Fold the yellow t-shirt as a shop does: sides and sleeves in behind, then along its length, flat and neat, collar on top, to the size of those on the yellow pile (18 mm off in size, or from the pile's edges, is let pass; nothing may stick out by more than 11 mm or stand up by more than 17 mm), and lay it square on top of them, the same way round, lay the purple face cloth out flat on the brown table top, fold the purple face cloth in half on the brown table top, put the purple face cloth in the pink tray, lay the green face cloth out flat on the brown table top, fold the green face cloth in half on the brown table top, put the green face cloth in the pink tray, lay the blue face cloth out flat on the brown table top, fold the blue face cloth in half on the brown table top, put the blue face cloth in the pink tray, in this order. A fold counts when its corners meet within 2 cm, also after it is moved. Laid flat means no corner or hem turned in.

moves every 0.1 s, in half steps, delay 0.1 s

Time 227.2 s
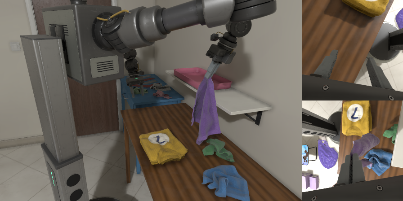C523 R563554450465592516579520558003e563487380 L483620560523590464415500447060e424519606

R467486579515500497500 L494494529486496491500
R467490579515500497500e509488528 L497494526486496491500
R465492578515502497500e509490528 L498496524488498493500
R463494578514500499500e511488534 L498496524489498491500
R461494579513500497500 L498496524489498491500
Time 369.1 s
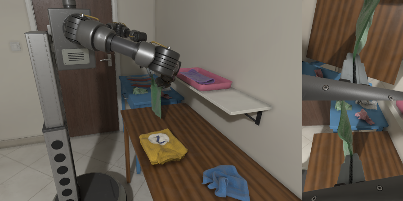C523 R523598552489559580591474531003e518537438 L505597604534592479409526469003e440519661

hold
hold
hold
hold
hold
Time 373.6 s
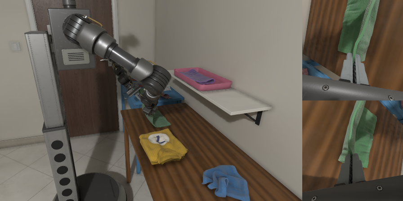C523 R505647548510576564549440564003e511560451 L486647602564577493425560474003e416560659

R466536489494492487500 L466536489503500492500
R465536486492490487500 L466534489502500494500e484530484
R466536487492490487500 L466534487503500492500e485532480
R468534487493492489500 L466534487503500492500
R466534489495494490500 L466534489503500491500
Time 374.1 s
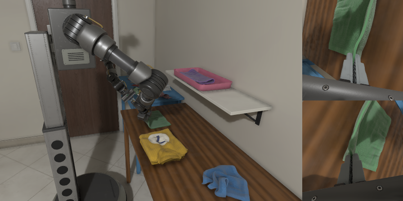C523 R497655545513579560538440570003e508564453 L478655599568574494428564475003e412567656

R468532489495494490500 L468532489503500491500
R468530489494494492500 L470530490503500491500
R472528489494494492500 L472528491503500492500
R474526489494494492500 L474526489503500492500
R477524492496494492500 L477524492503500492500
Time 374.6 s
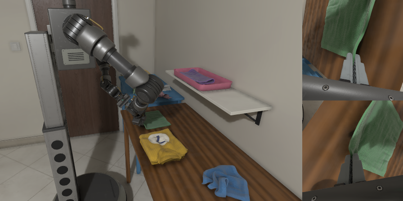C523 R490663542516580557530441575003e504570454 L470663597572569495432570477003e407576650

R479518493496496494500 L481518494
R485514495497496495500 L483514494501500496500
R489512496 L487510496501498496500
R493510496499498497500 L491508497
R494504498 L496504499501500498500
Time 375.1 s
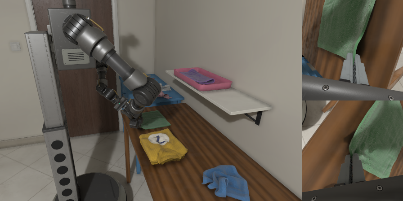C523 R486667541517581556525441577003e501573455 L466667595575566497435573477003e403581646

R498500499
L500500500
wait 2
R495504496 L494504498501500498500
R489508494 L489506496501500496500
R484510492 L484510497502500494500
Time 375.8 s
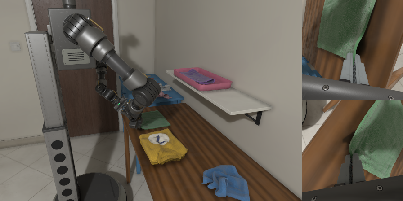C523 R485668541518581556525441577003e500574455 L466668595576565497436573478003e402582645

R481510494 L482510496504500495500
R482510492e494506504 L482510496502500494500e478518484
R484510492e496506505 L485510495502498494500e473518485
Re497504501 Le480512489
L498502499
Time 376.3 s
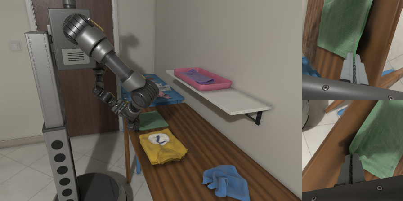C523 R481670539518581556525441577003e499576455 L462670594578562498439576479003e398586642

R500500500
hold
hold
R500498500499500502517 L498498499500500500517
hold
L500498500
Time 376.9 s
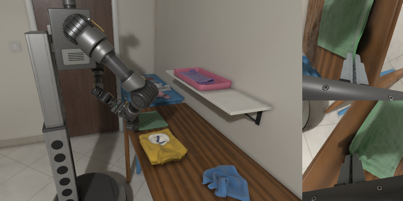C523 R480670539517581556525442577003e498576455 L461670594579562498439577479006e397586641

R500498500 L500498500
R499496496 L496498499
R496496492 L488500498499502502500
R491492484 L478498495
R487484481 L473492493499500504500
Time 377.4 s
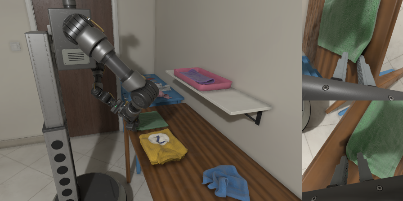C523 R480670538517581556525442577020e499576454 L460670594578562498439576479020e396586642

R489474482499506502500 L472486495497500508500
R494468487499512502500 L479480499497500509500
R499468496499518504500 L493472502496500511500
R501468503497524508500 L503468505496500513500
R504466506499528508500 L512462508495500515500
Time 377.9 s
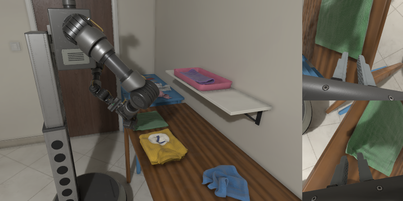C523 R478664534519582554532443576020e499575450 L455666593574567497434572477020e394583646

R506468506499528508500e504496501 L512460508495500515500e524456542
R506468506499528508500 L516456508495500515500
R508468509499526508500 L516458508495502515500
R508470507497526509500 L518462508495500515500
R512472508497526509500 L518466508495500515500
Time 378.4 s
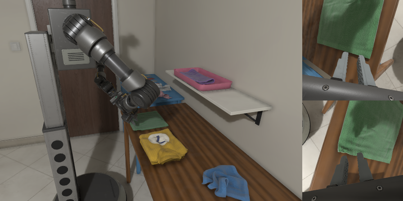C523 R480655536525584548553446566020e499574449 L458656595565576493425562475020e399572656

R516472509496526511500 L523468508494500517500
R522474511497524514500 L528470509496500520500
R530474512497524516500 L534472511497498520500
R534476511494522517500 L538474513497498520500
R540478511495522515500 L540476513498498518500e565454502
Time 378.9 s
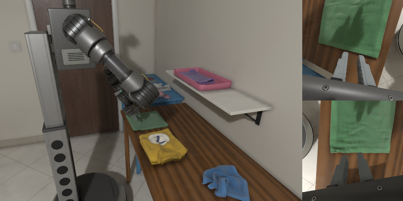C523 R484649539526588540571455554020e499575450 L465648597553584491418549472020e408561662

R542480512494520513500 L541480516498500518500e564456498
R542482514496518513500 L541482516498500518500e561460493
R544482515496518513500 L542482514496498518500e556464491
R542484512496518513500 L540484513497498516500
R542484512494516511500 L538486513499498515500
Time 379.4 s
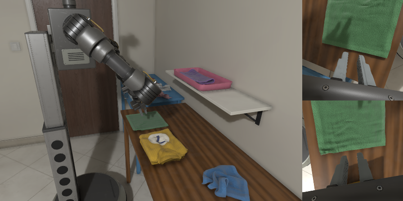C523 R495643542521592533584466542020e502573458 L475643601541591489412536470020e422550662

R538488513495514509500 L534488511500500513500
R532490511497512508500 L529492508499500510500
R523492508498508506500 L521494507497500508500
R515494505499506504500 L515496505
L508496503501500503500
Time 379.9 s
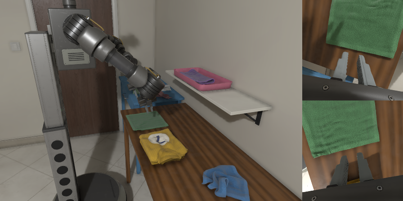C523 R503640545517595528591474533020e505570464 L483640604531594488409527469020e431546659

hold
hold
hold
R500504500 L500504500
R500518500e504512499 L500518500e500516500
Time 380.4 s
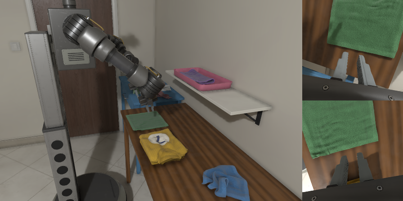C523 R504640545517595527591475531020e505569465 L484640604530595489408526469020e432545659

R500534500e504530499 L500536500e500534500
R501550498e501546498 L498550499e500548500
R500556500e497552497 L500556500e498552499
R500556500e497550497 L500554500e498552499
R500546500e498546499 L500546500e500546500
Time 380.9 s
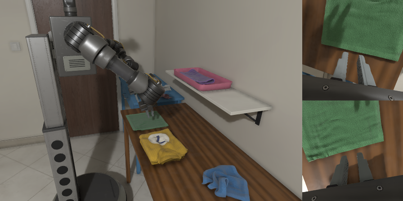C523 R504651545517595527592475531020e505577465 L484651604530595489408526469020e432553658

R500538500e503542499 L500536500e501540503
R500526500e506536502 L500526500e501532504
Le501516503
hold
hold
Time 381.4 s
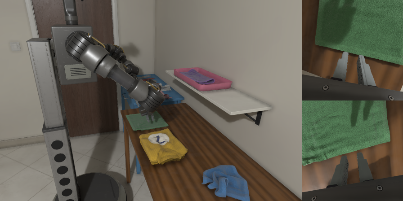C523 R505658545517595527591475531020e506586465 L484657604530595489408526469020e432562659

hold
hold
R508502507499500504511 L510502501499500504511
R519502513499498508500 L522502505497498508500
R532500523498498512500 L535502509496498511500
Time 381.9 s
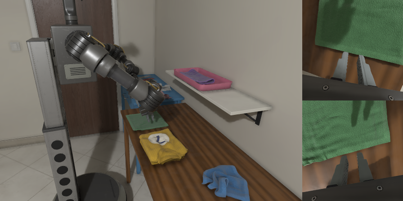C523 R505658546515595527592476532020e506586466 L485657604529595488408524469020e432562658

R543502529497498516500 L544502513495498515500
R548502533497498520500 L552504515494498519500
R551504532497498522500 L554504516493498521500
R551504532497498522500 L554506516493498521500
R552506528495498522500 L554506516493498521500
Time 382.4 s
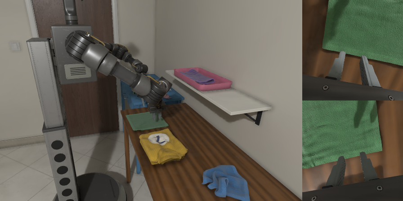C523 R516659553499597525594492534031e509581475 L497658607515598484406509466031e442560652

R551510523495498522500 L554510516495498522500
R554512522496500520500 L554514516495498522500
R551522519498500512500 L552522515
R546532513 L547530516498500506500
R533534509499500502500 L534532513
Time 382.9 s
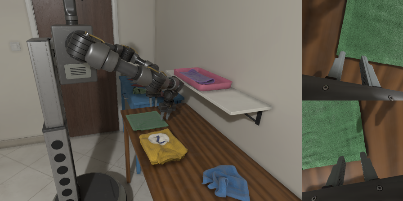C523 R529662559484596522593508535031e509573495 L510662611500598479406493465031e457561634

R525524506498502499500e467480582 L524524510
R518512504499502497500e477488549 L513512506
Re492496512 L505504504
Re496500501
R501500498e499500497
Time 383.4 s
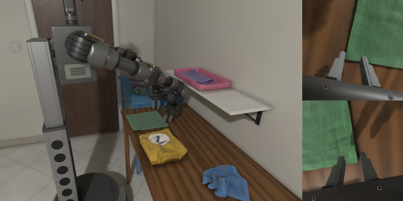C523 R533666560484596522593507535031e503570511 L514666613500598479406492466031e462565621

Re499502497
Re501500498
Re498500499
hold
hold
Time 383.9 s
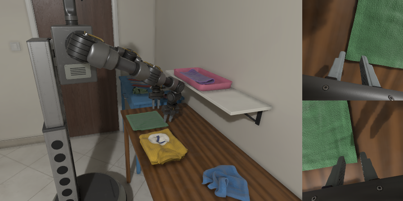C523 R534666560485596522594507535031e503570511 L514666613500598479406492465031e462565621

hold
R498508499e489502513 L500508500
R500516500e479504525 L500516500501500498500
R502522501501500498500e480508521 L498524499
R501522498e489512507 L499524502
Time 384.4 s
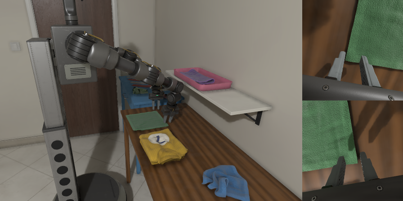C523 R533669560484596522594507535031e501570513 L514668613500598479406493465031e462566619

R497524497e489514503 L500524500
R497522497 L501520498e501518471
L501512498e501510484
hold
R499500502500500500500
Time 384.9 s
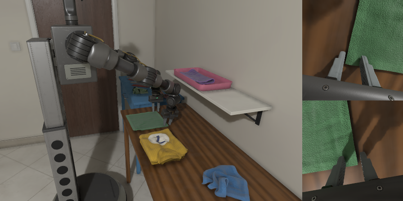C523 R533673560485596522594507535031e499573515 L514673613500598479406493466031e462570613

R500500500
hold
hold
hold
hold
R499504502 L500504500
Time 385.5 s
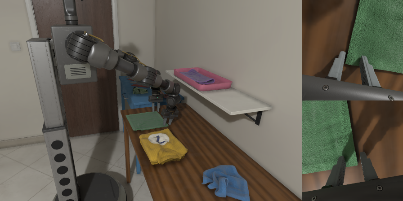C523 R533673560485596522594507535031e498573515 L514673613501598479406493465031e462570613

R499508502 L501508498
R497510501 L501510496
R497508501 L499508497
L499508497
hold
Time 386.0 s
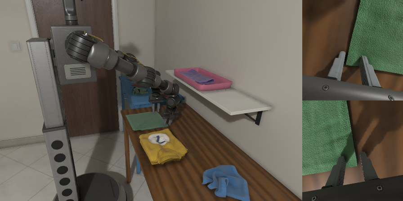C523 R533674560485596522594506535031e497573516 L514674613501598480406493465031e462572610

hold
L500506500
hold
hold
R497504501
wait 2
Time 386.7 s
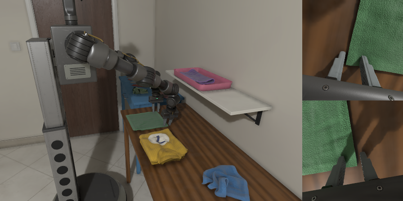C523 R533674560485596522594506535031e497574516 L514674613501598480406493465031e462572610

hold
R498504499500500500497 L498506499500500500497
R496504499 L496504499
R494504498500500500497 L494504498
R494504498 L495504496500500500497
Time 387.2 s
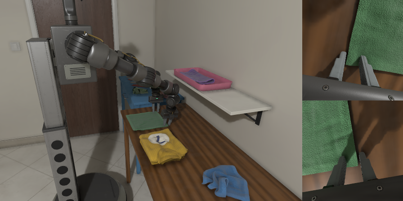C523 R533674560485596522594506535026e498573516 L514674612501598480406493465028e462572611

R494504498500500500497 L492504497
R492504497 L492506497500500500497
R492506497500500500497 L494506498
R492504497 L494504498500500500497
R494504498500500500497 L494504498
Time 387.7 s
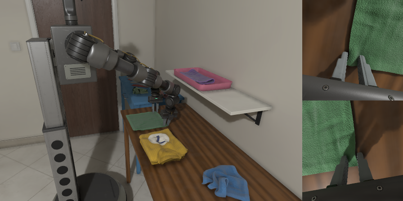C523 R531674560485596522594506535020e499573514 L513674612500598480406493465019e461571614

L496506499500500500497
R498506499499500502497
L498506499500500500497
R500506500500498500497
L500506500500500500497
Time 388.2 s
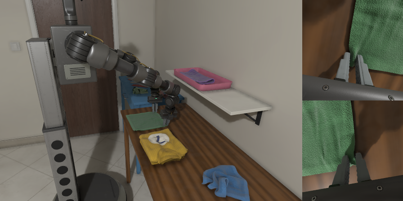C523 R531674560485596522594507535012e499573514 L512674612501598480407493465013e461570616

R501504498500500500497
L500506500500500500497
R503506499500500500497
hold
R500506500 L501506503500500500497
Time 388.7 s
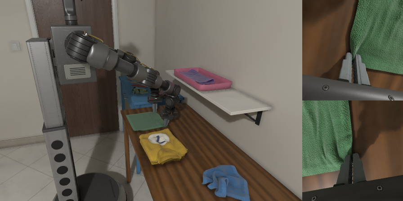C523 R531674559484596522593507535004e499573513 L512674611500598480407493465006e461570616

hold
hold
R500506500500500500497 L500506500
hold
R503504499 L500504500500500500504
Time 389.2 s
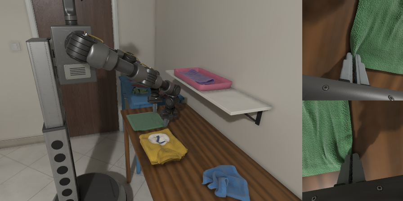C523 R531674559485596522593507535003e499573513 L512674612500598480407493465004e461570616

R501502498e497502501 L500502500
Re503502491 L500500500501500498500
R496500501501500498504e512506477 L500498500
R485500506e511516460 L498494499
R485494508501500496500e511532449 L496490499501500498500
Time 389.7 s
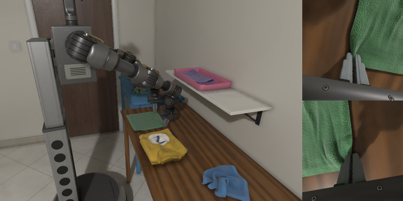C523 R530674560485596523594506535004e500574512 L512674611501598480407494465004e460570619

R501482496501500496500e508538437 L496484499501500496500
R510472489502500494500e509538429 L496476499503500492500
R504468489503500492500e509534429 L492470497503500492500
R489466494503500491500e504532432 L487466496503500491500
R483464494504500489500 L483466494504502489500
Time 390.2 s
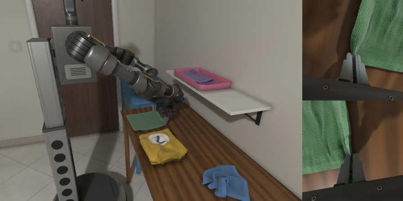C523 R530668559490597524594501535004e503582496 L511668611506598482406499465004e457566630

R477466492504500489500 L479466493504502487500
R475466492506500487500 L473466491504500487500
R472468491506500487500 L472468489503500486500
R468470487507500485500 L470470488503500486500
R466472489505500485500 L468472487504500487500
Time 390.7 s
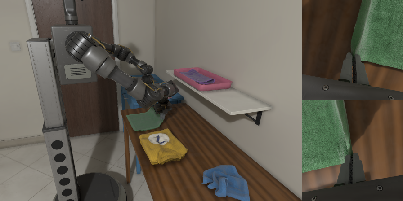C523 R524660557501596528593489534004e502589482 L505660609517598486407511465004e448562645

R466476489505500485500 L465474486505500485500
R466478489504500487500 L465478486505500485500
R465482486506500487500 L465480486505500485500
R465482486507500485500 L463482485505500485500
R463486485505498485500 L461486485505502485500
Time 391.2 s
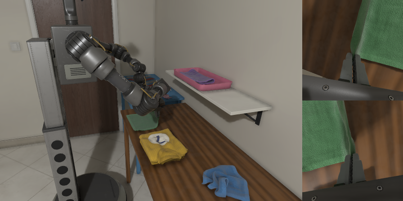C523 R515654554513594532591476533003e498595471 L496654606529595490409524466004e439561654

R462486487506500483500 L461488485505502485500
R460490487505500485500 L460490487506500483500
R459494484505500485500 L461492485506500483500
R461496485506500483500 L459496484506500483500
R460498487508500484500 L461498485506500483500e469516511
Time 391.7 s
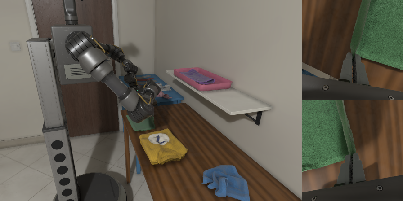C523 R505651550525590537587462532003e493600463 L487651602542591494413538468004e431563659

R461500485508500484500 L459500484506500483500e467518510
R460502487508500484500 L461502483506500483500e461526510
R460504487506500483500 L461506483505502485500e451536509
R464504488505500485500 L465508486505502485500e449536506
R467506491506500487500 L468508489505500485500
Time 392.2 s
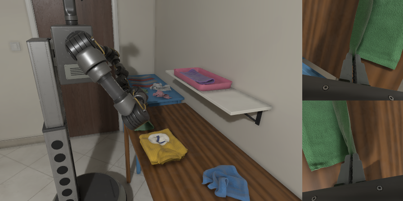C523 R496652547538583541580449530003e488602452 L477652598554584498419551471004e422569661

R471508492506500487500e573436514 L472510489504500487500
R473512491506500489500e575434546 L476510490504500487500e452546492
R474514489505500491500e568438582 L480512491504500487500e453554484
R476516490503500491500e554444609 L479514493504500487500e457556477
R481518487503502491500e532458620 L483514494504500489500
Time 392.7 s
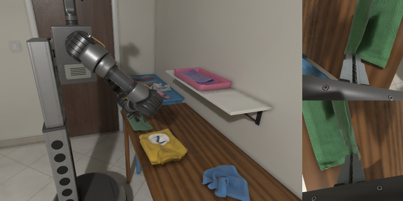C523 R489654545545577545575440528003e504588458 L470655595562579501425560473004e411579661

R484518491503502491500e499494603 L485514495504500489500
R489518490503502491500e467534569 L487516496504500489500
R486520491503502491500e449556540 L487518496504498489500
R477522499504500493500e427584480 L487518494503498491500
R482524496503500491500e402606415 L487520496503500491500
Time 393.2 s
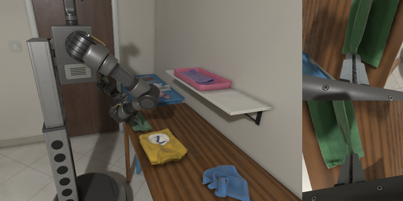C523 R485658543551572547570434527003e503588478 L465659594568573503430567474004e405590654

R495528490504502489500e407590406 L489524496503500491500
R501530485504502489500e428558436 L491526495503500491500
R496528492505502491500e454534468 L495526496503500492500
R495524496502500494500e466524480 L497524501503500492500
R497518501501500496500e475516485 L497518501
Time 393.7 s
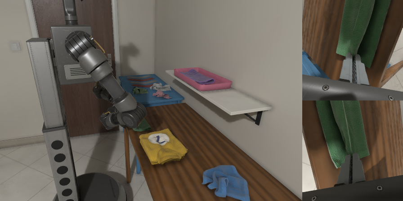C523 R482665541556567549565428524003e485606463 L463665593573568505435572476004e401596649

R498512499e481512487 L498512499501500496500
R498506499e490506492
Re495502496
hold
hold
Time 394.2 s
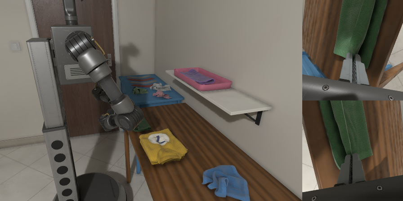C523 R482667541557566549564427524003e481608461 L463667593575566505436573477004e400598647

hold
hold
hold
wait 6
R502496501 L502496501
R502492501e494502492 L502492501
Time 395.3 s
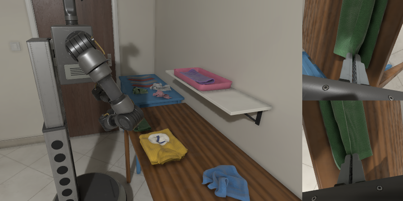C523 R482667541557566549564427524003e481608461 L463667593575566505436573476004e400598647

R504486499e492504487 L504486501
R506482500e490504486 L506482502499500502500
R508476503e491504484 L509476503
R511474506499500502500e489504482 L513472504499500502500
R515470507e489504482 L515470505
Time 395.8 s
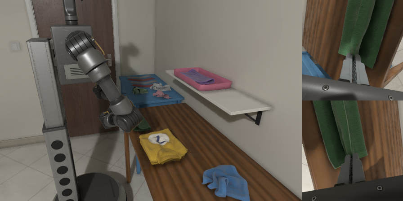C523 R483663542557566549564427524003e480609458 L464663594574567505435572476004e401596649

R519468506499502502500e494504481 L519468506499500502500
R523468508499502502500e494502481 L524468510499500504500
R528470509499500502500e499498483 L528470511
R532476511499500504500e515490486 L532474511499500504500
R534480511499500504500 L536480512499500504500
